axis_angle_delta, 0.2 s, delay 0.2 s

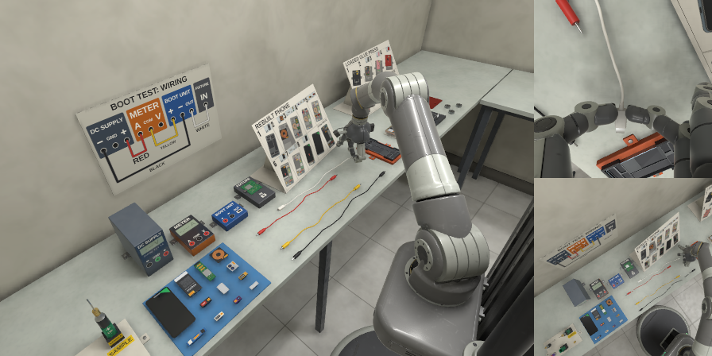R 457 -564 864, 3 -4 -100, 66 -75 5, 8, tips 0 -19 158, 30 103 174, 0 13 160, -30 100 174. Base. Camera 128 592 1721, 43 -64 -63, -85 -52 -6

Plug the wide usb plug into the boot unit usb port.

position: 0.0 0.0 0.2; rotation: 0.63 0.76 0.13 0.1; gripper: 0.0; thumb: 0.0 1.7 -1.1; index: 0.0 0.6 -0.4; middle: 0.0 -2.5 -1.7; ring: 0.0 -0.1 0.0
base: 0.0 0.0 0.0
